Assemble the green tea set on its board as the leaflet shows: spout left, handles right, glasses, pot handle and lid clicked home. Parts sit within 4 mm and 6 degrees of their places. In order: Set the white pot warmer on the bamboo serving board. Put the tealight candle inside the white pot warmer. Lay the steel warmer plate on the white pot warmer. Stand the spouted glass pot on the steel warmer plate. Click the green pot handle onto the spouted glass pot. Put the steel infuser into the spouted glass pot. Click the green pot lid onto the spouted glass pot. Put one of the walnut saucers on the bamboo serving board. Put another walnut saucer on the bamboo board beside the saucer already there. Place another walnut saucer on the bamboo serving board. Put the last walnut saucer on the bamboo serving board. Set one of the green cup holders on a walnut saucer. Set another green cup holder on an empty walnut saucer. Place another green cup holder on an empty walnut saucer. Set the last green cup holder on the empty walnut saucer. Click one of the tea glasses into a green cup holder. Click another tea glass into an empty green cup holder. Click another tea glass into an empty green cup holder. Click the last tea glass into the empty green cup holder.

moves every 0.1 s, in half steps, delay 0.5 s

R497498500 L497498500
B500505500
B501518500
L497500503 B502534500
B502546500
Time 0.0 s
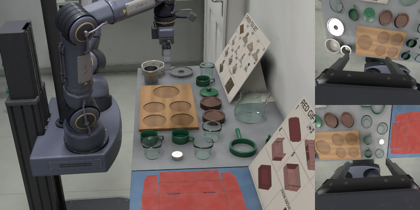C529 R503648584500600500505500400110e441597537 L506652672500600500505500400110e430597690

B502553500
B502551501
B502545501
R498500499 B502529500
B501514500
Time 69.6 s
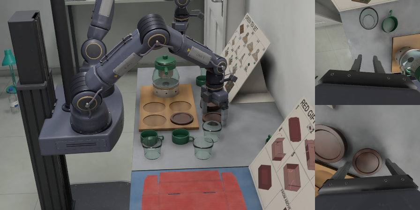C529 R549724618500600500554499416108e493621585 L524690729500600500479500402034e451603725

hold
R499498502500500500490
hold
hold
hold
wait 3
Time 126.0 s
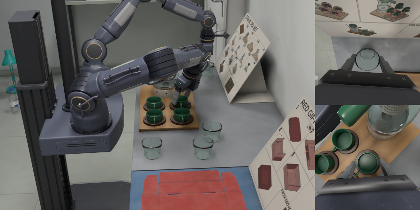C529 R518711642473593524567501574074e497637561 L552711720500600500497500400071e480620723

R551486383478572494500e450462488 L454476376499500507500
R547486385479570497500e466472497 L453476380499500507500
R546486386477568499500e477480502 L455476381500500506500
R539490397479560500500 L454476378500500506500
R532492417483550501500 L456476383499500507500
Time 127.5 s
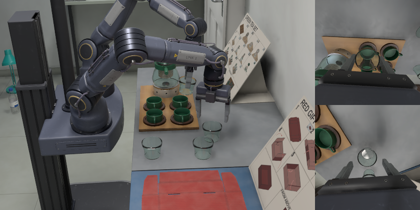C529 R543704583499600500593501463090e476620551 L524696642486599501497500400071e476610690

hold
hold
hold
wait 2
R497496503 L497498503
hold
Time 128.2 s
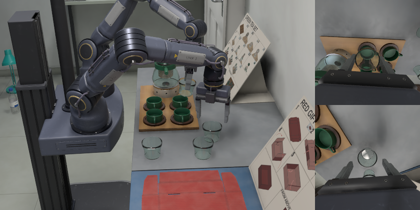C529 R543704584499600500593501463090e476620551 L524697642486599501497500400071e477611690

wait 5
R500524503 L475506505
R500548503498502499500 L456512505497502500500
R500554503 L465516504
R499542502 L485518503500500500500
R499524502 L499520502
L499518502
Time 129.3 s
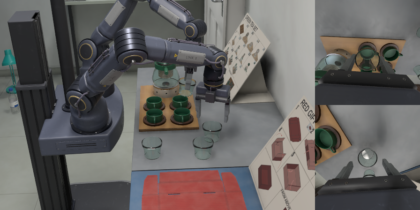C529 R543705584499600500593501463090e477620551 L522698642486599501497500400071e476610690

L499510502
L502506501
L499506502499500492500
L496508502499500486500
L494504500499500489500
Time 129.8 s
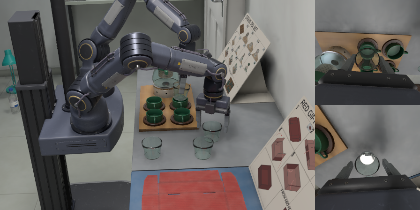C529 R543715584500600500593500462090e480623551 L518703643486599500496500400071e475609691

hold
hold
hold
L496502502500500494500
L493508502499500489500
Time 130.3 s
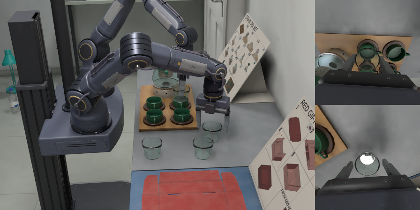C529 R543715584500600500593500462090e480623551 L518705643493600500496500400071e474608691

L493516502499500489500
L496522502498500493500
L496524502
L496518502
L497516503
L497514503
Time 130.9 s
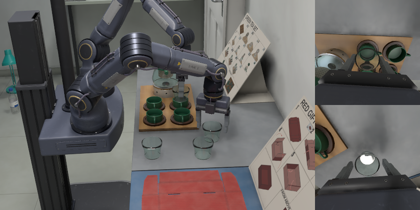C529 R543715584500600500593500462090e480623551 L518706643498600500496500400071e472607691

L497506503
L497498503
hold
L496498502
hold
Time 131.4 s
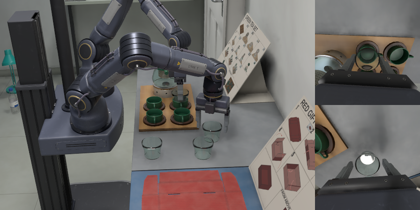C529 R543715584500600500593500462090e481623551 L517709643500600499496499400071e472607690

hold
R497498500500500500470 L499498502501500498510
hold
L499498502500500500500
hold
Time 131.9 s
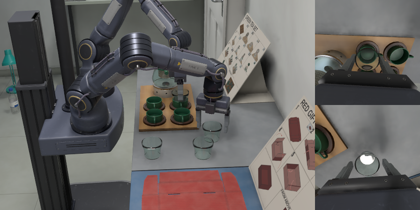C529 R543715584500600500593500462090e480623551 L517709643500600499496499400071e472607691

hold
hold
hold
hold
R496472505 L499474502
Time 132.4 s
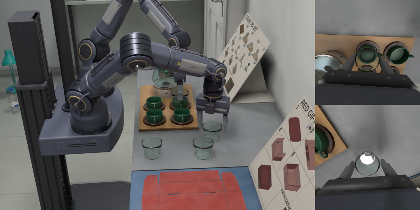C529 R543715584500600500593500462070e480623551 L517709643500600500496500400075e472607690

R488442508501500498500 L500448506
R462416525e455460503 L508434528
R434416543503500500500 L517440557
R409438562504500498500 L531456590
R395468573507500498500 L539474611
R391486583507500498500 L541484620
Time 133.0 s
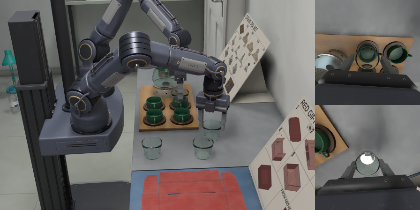C529 R543709585500600500593500462070e478621551 L518704643500600500496500400081e470606692

R394490591507500498500 L536486624
R408492600507500498500 L524486622
R416494610507500498500 L517484626
R429494616507500498500 L506484624
R439494619508500499500 L496486624
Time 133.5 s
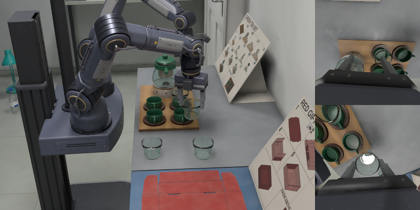C529 R520696601503600504593499462070e460607555 L526694666500600499496499400081e465603705

R449494614e556508533 L486486623
R455496604506498500500e559510538 L478486624
R469502576 L476486617
R481510547504500498500 L476490601
R490512521 L484502568
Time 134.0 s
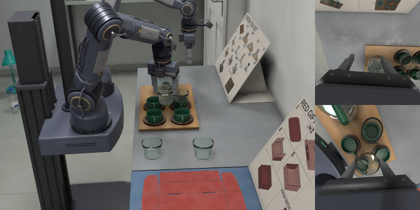C529 R499695629505599510592499462070e459604562 L529690699500600499496499400081e458603717

R496508507 L489514541
R499504502 L495512515
R498502499
hold
hold
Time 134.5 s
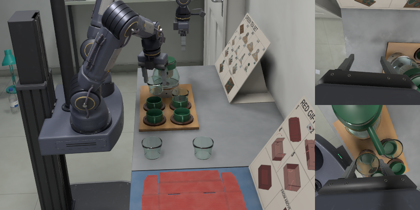C529 R492696646505599512593500462070e469605570 L524688727500600499496499400081e451602724

hold
hold
hold
hold
hold
R498500499 L498498496
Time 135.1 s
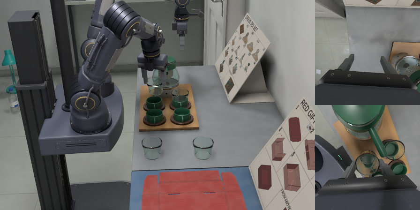C529 R492697646505599513593500462070e470605571 L524690729500600500496500400081e451602724

R498500496
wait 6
R490504481
R485512466
R487516473502500501500
R494518489
R498520499
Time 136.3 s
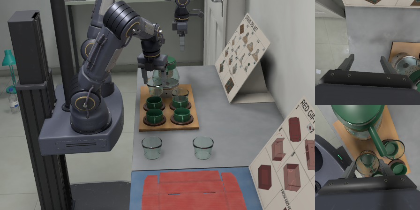C529 R492697646505599513593500462070e470605570 L524690728500600500496500400081e451602724

R498518499 L498500499
R497510497
R497504495
R498506499493500502500
R500510503488500505500
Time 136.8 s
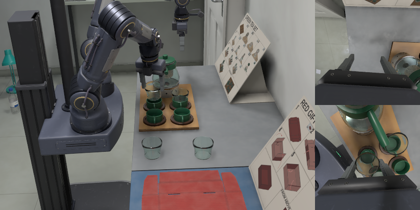C529 R490701641505599513593501462070e468605568 L524690728500600500496500400081e451602724

R499506504489500504500
hold
R498498499
hold
hold
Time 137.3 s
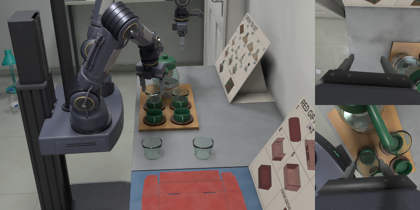C529 R490704641503599510593501462070e472606571 L524690728500600500496500400081e451602724

hold
R499504502496500502500
R499510502490500505500
R500516503490500505500
R499522502493500502500
R499522502
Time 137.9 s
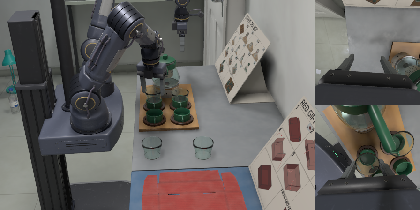C529 R490705641502600506593500462070e473607572 L524690728500600500496500400081e451602724

R497518500
R498516499
R497514497
R497506497
R497498497
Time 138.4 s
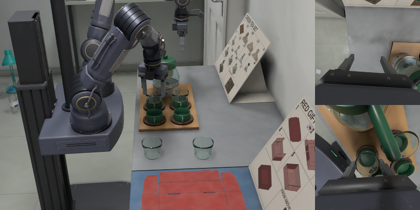C529 R490709642500600500593500462070e478609577 L524690728500600500496500400081e451602724

hold
R497498497
hold
hold
R498498499500500500510
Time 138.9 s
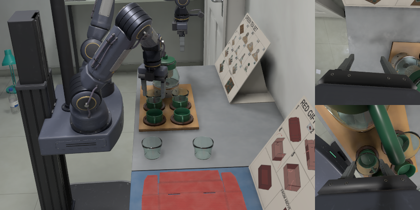C529 R490709642500600500593500462070e478609576 L524690728500600500496500400081e451602724

hold
hold
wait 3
R499494502
R498470499
R498446493500502500511
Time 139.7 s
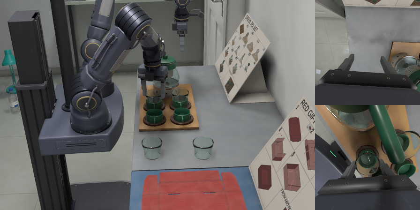C529 R490709642500600500593500462070e478609576 L524690728500600500496500400081e451602724

R497442463500512500500
R496454431500524500500e424476444
R495476395500538500500
R495496374499546502500 L498498499
R493506364499550502500
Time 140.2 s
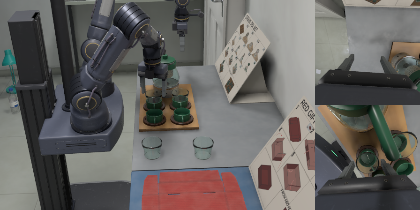C529 R490703642500600500592500462080e474607574 L524690728500600500496500400081e451602724

R495506366500550500500
R495506366500550500500
R494506363500550500500
R496506367497548500500
R495508369497548500500
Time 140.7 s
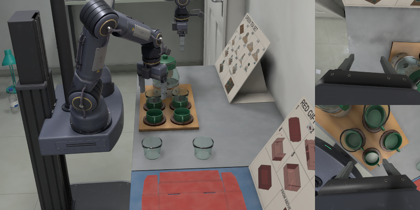C529 R490698615500600500574501433091e447600562 L524690728500600499496499400081e451602724

R495508377498546499500
R495506390498540499500
R497510418497528500500
R499514452499516502500
R500514476499508502500
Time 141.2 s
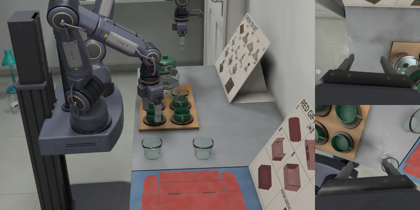C529 R489700579500600501537501407091e426596568 L524690728500600500496500400081e451602724

R498510490
R498506499
hold
hold
hold
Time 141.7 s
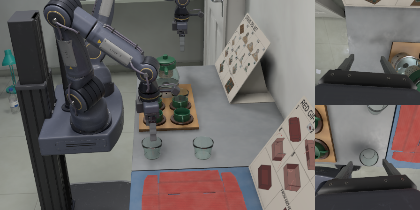C529 R489703561500600501514501401091e427596568 L524690728500600500496500400081e451602724

hold
R500524500498500499500
R501548498
R500554500
R499542502
R497524500
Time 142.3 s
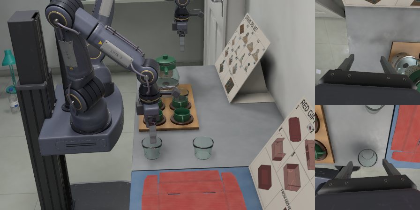C529 R489704561500600500514500401091e428596567 L524690728500600500496500400081e451602724

R498508499
hold
R497498500501502498469
hold
R499498502500500500500
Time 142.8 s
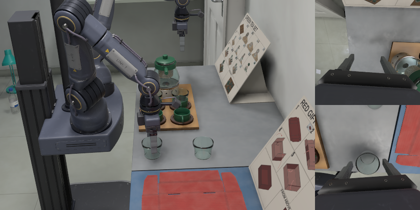C529 R489715561500600500514500401091e436599562 L524690728500600500496500400081e451602724

hold
R500500500
hold
hold
hold
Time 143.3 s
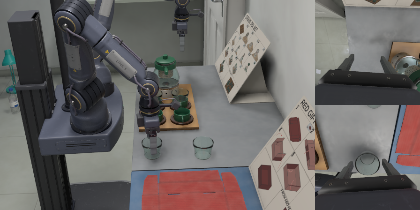C529 R489715561500600500514500401073e435598562 L524690728500600500496500400081e451602724

R499472504
R500446518500500497500
R505430555500500494500
R508432592501500493500
R511450613501500493500
R512468627502500491500
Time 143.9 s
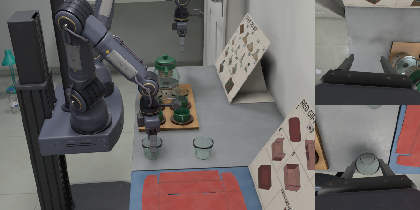C529 R489713561500600500514500401070e434598563 L524690728500600500496500400081e451602724

R514478631502500491500
R512482632502500491500
R511484618504500493500
R509486606504500493500
R507496575504500493500
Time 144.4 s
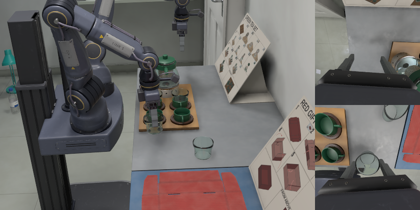C529 R492699584507600500513499401070e425596567 L524690728500600500496500400081e451602724

R503506548
R500510521e533508492
R499508507
hold
R499502502
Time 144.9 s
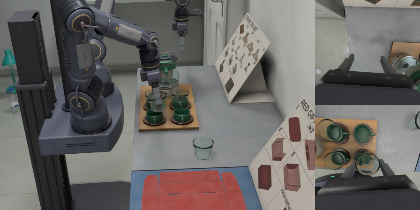C529 R495695613514599501513499401070e439598563 L524690728500600500496500400081e451602724

hold
hold
hold
hold
hold
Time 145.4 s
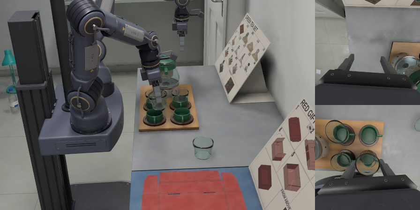C529 R495697616514599502513500401070e444599562 L524690728500600500496500400081e451602724

R478506494
R463512491500498500500
R467516492
R487518497
R497520500502500501500
R499518502
R496510499
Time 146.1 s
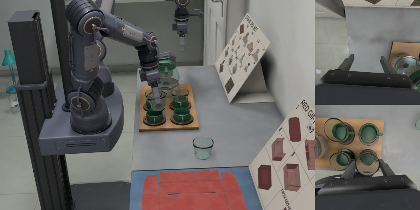C529 R491698615514599502514500401070e441599562 L524690728500600500496500400081e451602724

R496506499
R498506499499500507500
R503508500498500514500
R503506500
hold
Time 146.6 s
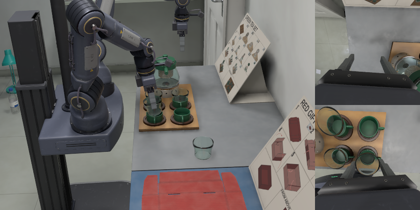C529 R489703615513599502514500401070e444599562 L524690728500600500496500400081e451602724

hold
hold
R501504498498500506500
R503510500498500511500
R503518500499500510500
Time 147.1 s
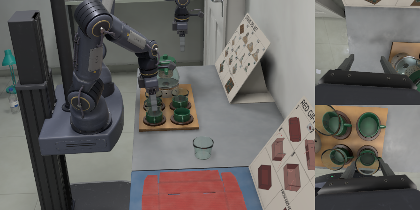C529 R490705615507600501514500401070e449601561 L524690728500600500496500400081e451602724

R500522500499500507500
R498522499
R499518502
R498516499
R498512499
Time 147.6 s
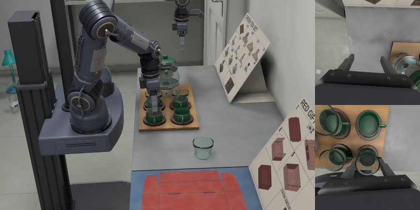C529 R491707615501600501514500401070e455603561 L524690728500600500496500400081e451602724

R498506499
R498498499
hold
R497498500
R496498499
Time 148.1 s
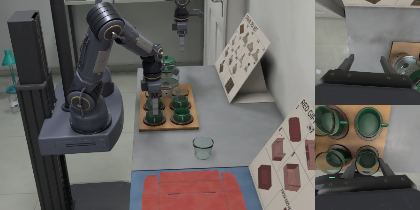C529 R491709615500600500514500401070e459604561 L524690728500600500496500400081e451602724

hold
hold
hold
R498498499500500500510
hold
